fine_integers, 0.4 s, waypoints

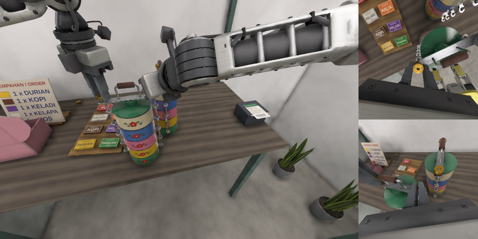R 475 75 304, 66 48 -58, 59 -81 0, 5. L 448 214 303, 0 1 -100, -48 -88 -1, 24. Base. Head 0 42. Camera 124 0 502, 74 0 -67, 0 -100 0
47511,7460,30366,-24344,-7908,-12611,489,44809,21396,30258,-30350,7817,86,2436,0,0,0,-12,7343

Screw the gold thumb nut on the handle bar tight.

47510,7372,30379,-24368,-7900,-12627,36,44808,21478,30256,-24524,19560,194,1449,-7,1,1,-42,7343
